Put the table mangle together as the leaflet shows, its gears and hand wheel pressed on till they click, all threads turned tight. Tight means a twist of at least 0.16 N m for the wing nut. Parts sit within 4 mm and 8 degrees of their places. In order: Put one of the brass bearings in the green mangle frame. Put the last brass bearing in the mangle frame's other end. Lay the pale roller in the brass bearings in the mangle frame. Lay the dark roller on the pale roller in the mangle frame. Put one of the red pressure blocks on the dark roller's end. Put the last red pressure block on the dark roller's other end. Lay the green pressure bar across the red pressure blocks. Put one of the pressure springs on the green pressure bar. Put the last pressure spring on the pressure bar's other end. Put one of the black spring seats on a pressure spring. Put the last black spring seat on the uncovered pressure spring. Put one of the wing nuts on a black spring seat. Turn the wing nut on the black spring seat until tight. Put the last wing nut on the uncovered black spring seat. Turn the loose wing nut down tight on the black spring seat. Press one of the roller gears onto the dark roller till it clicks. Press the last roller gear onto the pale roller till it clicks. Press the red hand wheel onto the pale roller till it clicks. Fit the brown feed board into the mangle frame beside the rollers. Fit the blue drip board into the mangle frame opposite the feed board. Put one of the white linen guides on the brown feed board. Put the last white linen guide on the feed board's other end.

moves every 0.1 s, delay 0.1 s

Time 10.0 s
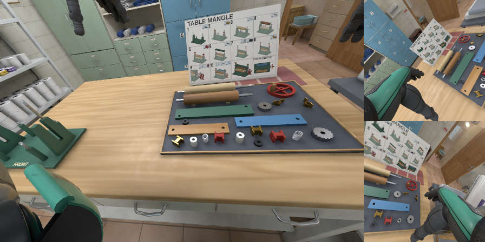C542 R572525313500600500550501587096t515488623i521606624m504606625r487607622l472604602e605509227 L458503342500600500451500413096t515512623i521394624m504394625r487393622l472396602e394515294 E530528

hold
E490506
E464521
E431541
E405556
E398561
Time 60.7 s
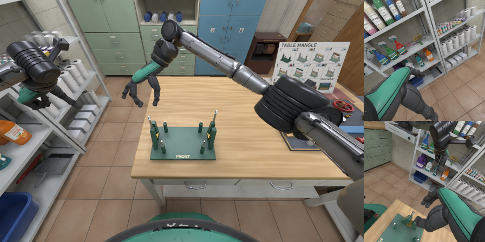C549 R472577339503596473400501493034t520524624i521573626m504573626r485634608l461624585e555546303 L396577338494597524599509490096t515512623i523398626m506393625r490460566l478461559e376542254 E500546

Re501504502 Le500506501
Re501505503 Le499507501
hold
Re501506503 Le499507501
Re500507503 Le500509502
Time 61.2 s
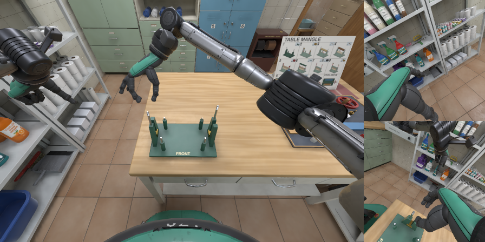C550 R472572337503596473400501493034t520524624i521573626m504573626r485634608l461624585e556544303 L396572336494597523599509490096t515512623i523398626m506393625r490460566l478461559e375540254 E500546

R501501499e501509504 Le500511502
Re501505503 Le500508502
Re500507503 L500499499e499508502
Re500507504 Le499509502
Re500507504 Le499509503
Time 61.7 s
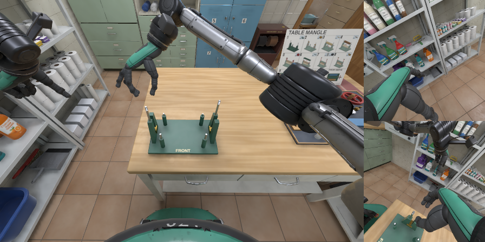C551 R472566336503596473400501493034t520524624i521573626m504573626r485634608l461624585e556542302 L396566334494597524599509490096t515512623i523398626m506393625r490460566l478461559e375539253 E500546

Re500507504 Le499507503
Re500507504 Le499503502
Re500507504 Le498500501
R500499499e500507504 Le498499501
Re500507504 Le499500501
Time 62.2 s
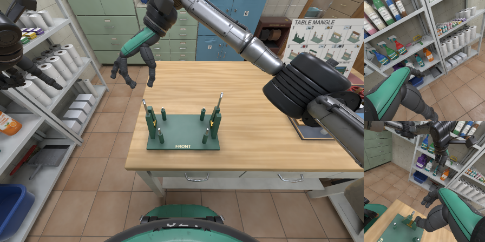C552 R472560333503596473400501493034t520524624i521573626m504573626r485634608l461624585e556539302 L396559332494597524599509490096t515512623i523398626m506393625r490460566l478461559e375535251 E500546

Re500507504 Le499500501
Re500507504 Le499500500
Re500508505 Le499500500
Re499507505 Le499500500
Re499507504 Le500501500
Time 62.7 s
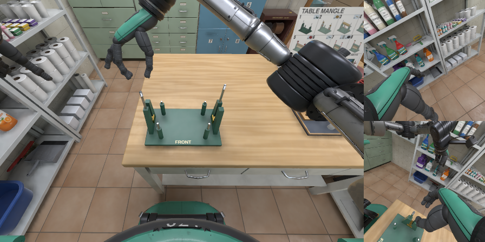C554 R472552330503596473400501493034t520524624i521573626m504573626r485634608l461624585e556536301 L396552329494597524599509490096t515512623i523398626m506393625r490460566l478461559e374528249 E500546

Re499506504 L500499499e500501500
Re499507504 Le500501500
Re499507504 Le500501500
Re499506504 Le500501501
Re500507504 Le500501501
